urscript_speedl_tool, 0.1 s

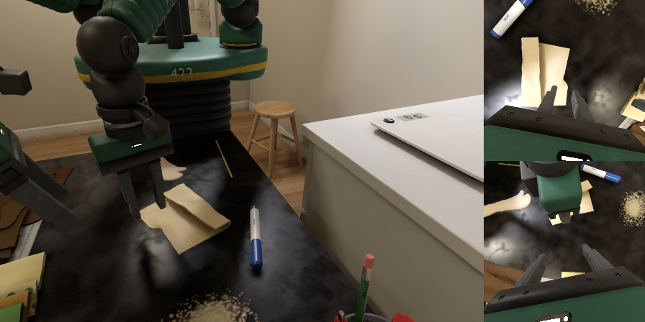R -274 266 325, 29 93 24, 63 0 -77, 80. L -171 315 382, 0 100 0, -81 1 -59, 34. Base. Camera 362, -1 51 86, 100 1 0

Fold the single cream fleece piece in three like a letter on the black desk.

speedl(in_tool([0.000, 0.000, 0.000, 0.00, 0.00, 0.00]), a=5) # right
rq_move(70) # right
speedl(in_tool([-0.003, -0.004, 0.005, -0.03, 0.00, -0.12]), a=5) # left
rq_move(176) # left
set_base([0.000, 0.000, 0.00])
